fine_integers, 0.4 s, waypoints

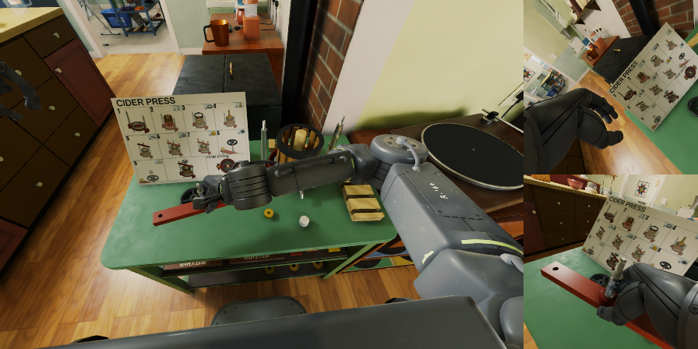R 381 108 119, -13 41 -90, 95 30 0, 26, tips 14 20 104, 17 59 105, 3 58 105, -11 57 102, -24 56 92. L 481 399 341, 0 -1 -100, -98 20 0, 20, tips 12 -23 105, 20 -55 106, 5 -56 105, -8 -33 56, -18 -33 50. Base. Head -6 52. Camera 129 -5 540, 62 -6 -78, -10 -99 0
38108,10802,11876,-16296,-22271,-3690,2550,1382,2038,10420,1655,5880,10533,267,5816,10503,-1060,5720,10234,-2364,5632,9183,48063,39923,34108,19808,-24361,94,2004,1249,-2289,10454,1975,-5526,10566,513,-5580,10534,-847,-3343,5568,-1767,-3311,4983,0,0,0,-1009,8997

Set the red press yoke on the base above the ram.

41473,1712,16670,-17249,-21679,-3831,1101,1337,4611,9462,1755,4282,10033,322,5046,10259,-1033,5363,10145,-2264,5432,9183,48053,39895,34130,19814,-24361,86,2028,1256,-2297,10455,1952,-5450,10569,510,-5566,10537,-850,-3344,5563,-1742,-3312,4998,-1,0,0,-1006,8997
